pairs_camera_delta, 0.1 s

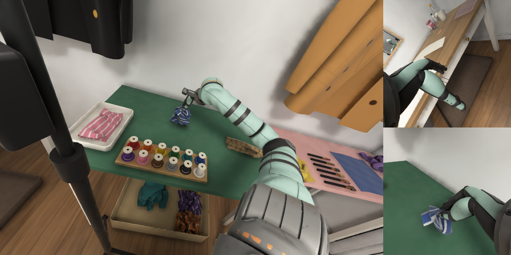R -33 -91 676, -54 58 60, 4 -70 72, 0, tips 12 30 105, 18 40 105, 5 40 105. L -607 113 140, -26 73 63, 86 47 -19, 81, tips 13 10 103, 18 -89 104, 3 -89 105. Base. Head -55 30. Camera 497, 26 -73 -63

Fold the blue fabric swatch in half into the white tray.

R: position x=+0 y=-4 z=-2 thumb thumb_x=+4 thumb_y=+30 thumb_z=-15 index index_x=-3 index_y=-17 index_z=-9 middle middle_x=-1 middle_y=-8 middle_z=-5 | L: position x=+0 y=+0 z=+0 | base forward=+0 left=+0 turn_left=+0.0
